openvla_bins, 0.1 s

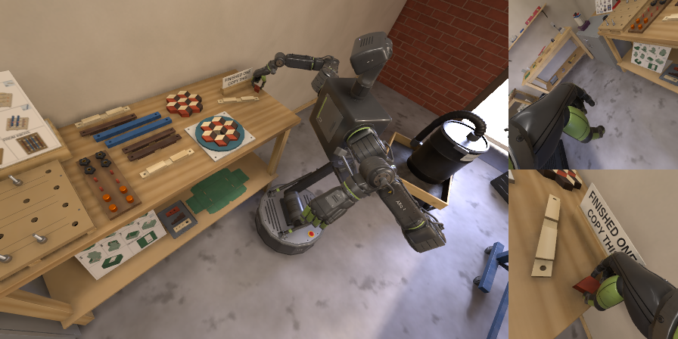R 20 -542 1510, -13 61 78, -97 -24 2, 19, tips 15 23 124, 15 71 125, 6 43 73, -10 40 65, -22 39 59. L 173 142 691, -15 60 78, 88 -27 38, 29, tips 14 -16 124, 15 -77 125, 6 -43 74, -10 -41 66, -21 -39 59. Base. Camera 889, 14 -60 -79

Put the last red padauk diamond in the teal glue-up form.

128 128 128 128 128 128 46 129 126 128 128 129 128 128 128 128 128 128 128 128 128 128 128 128 128 128 128 128 77 128 128 128 128 128 128 128 128 128 128 128 128 128 128 128 128 128 128
